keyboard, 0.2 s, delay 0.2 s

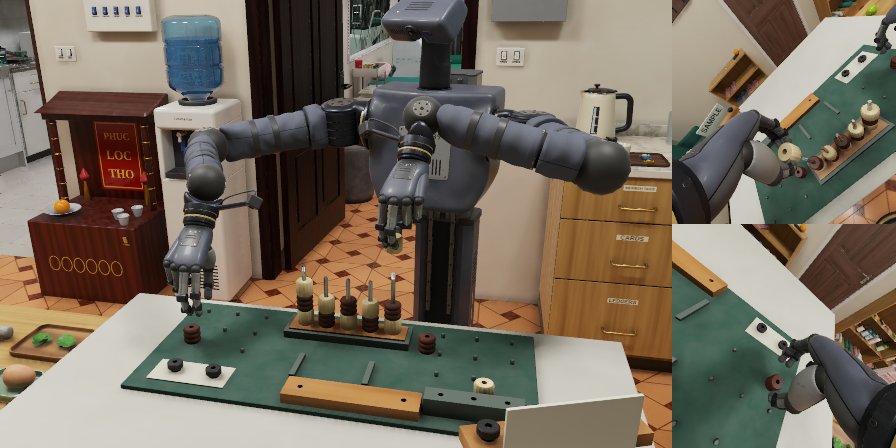R -259 539 1066, 0 100 1, -21 1 -98, 48, tips 15 16 125, 24 78 125, 6 78 126, -10 40 66, -22 39 59. L 95 415 1053, 0 100 1, 41 0 91, 25, tips 15 -26 124, 24 -66 125, 6 -65 125, -10 -43 56, -22 -42 51. Base. Camera 630, -1 35 94, 100 2 0

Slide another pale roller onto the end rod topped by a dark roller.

R> a3 f6 s1 L> x15
